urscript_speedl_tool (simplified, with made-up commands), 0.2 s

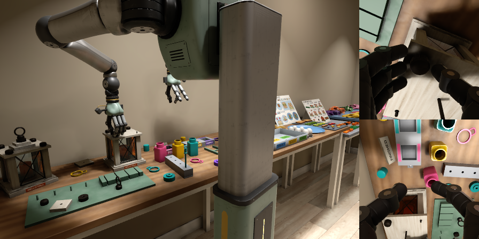R -41 103 1161, 0 100 -1, 61 -1 -79, 29, tips 0 -24 145, 23 102 129, 0 23 146, -23 101 131. L -321 235 960, 0 100 0, -80 0 59, 30, tips 0 25 145, 23 -22 146, 0 -23 147, -23 -22 146. Base. Camera 426, 0 18 98, 100 2 0

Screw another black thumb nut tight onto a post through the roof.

right: speedl(in_tool([0.000, 0.000, 0.000, 0.00, 0.00, 0.00]), a=5)
right: rq_move(195)
right: set_thumb([0.000, 0.000, 0.000])
right: set_index([0.000, 0.000, 0.000])
right: set_middle([0.000, 0.000, 0.000])
right: set_ring([0.000, 0.000, 0.000])
left: speedl(in_tool([0.002, 0.001, 0.004, 0.00, 0.00, -2.13]), a=5)
left: rq_move(195)
left: set_thumb([0.000, 0.000, 0.000])
left: set_index([0.000, 0.000, 0.000])
left: set_middle([0.000, 0.000, 0.000])
left: set_ring([0.000, 0.000, 0.000])
set_base([0.000, 0.000, 0.00])
